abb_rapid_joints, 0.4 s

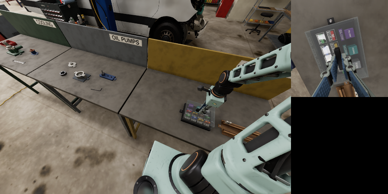R joints 26 20 21 126 -16 34 -83, 414 -55 108, 3 -3 -100, 100 1 3, 13. Torso joints 428. Base. Camera -13 164 675, 53 23 -81, 40 -92 0
MoveAbsJ [25.8,19.9,21.3,125.9,-15.9,34.5,-83.5], vmax, fine, tool0;
g_MoveTo 13.1;
Set_torso [428.5];
Set_base [0.0,0.0,0.0];

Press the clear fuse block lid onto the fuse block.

MoveAbsJ [28.1,22.6,22.2,123.4,-13.5,36.7,-86.8], vmax, fine, tool0;
g_MoveTo 7.7;
Set_base [0.0,0.1,0.0];
